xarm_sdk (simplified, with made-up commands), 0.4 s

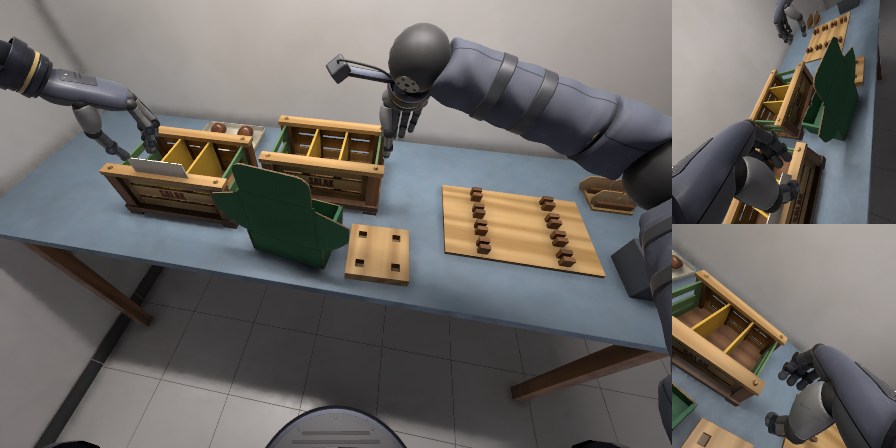R 610 -100 249, 0 0 -100, 99 -14 0, 44, tips 15 17 124, 21 76 126, 4 76 125, -12 77 122, -28 79 109. L 540 341 285, 0 0 -100, -54 84 0, 24, tips 15 -27 124, 21 -67 126, 4 -66 125, -12 -67 122, -27 -69 109. Base. Head 0 52. Camera 126 0 602, 62 0 -78, 0 -100 0
right.set_servo_cartesian([609.8, -100.1, 248.9, -179.8, -0.1, 81.8])
right.set_gripper_position(391)
right.move_thumb(15.3, 17.2, 124.0)
right.move_index(20.8, 76.5, 125.8)
right.move_middle(3.9, 76.3, 125.3)
right.move_ring(-12.4, 76.8, 121.6)
right.move_little(-28.1, 78.7, 109.0)
left.set_servo_cartesian([540.5, 340.7, 285.1, -180.0, 0.2, -147.1])
left.set_gripper_position(212)
left.move_thumb(15.2, -27.3, 124.3)
left.move_index(20.8, -66.6, 125.6)
left.move_middle(3.9, -65.9, 125.4)
left.move_ring(-12.3, -67.2, 121.7)
left.move_little(-27.2, -69.4, 109.5)
base.move(0.0, 0.0, 0.0)
head.move(0.0, 51.6)

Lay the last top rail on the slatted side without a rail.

finish()
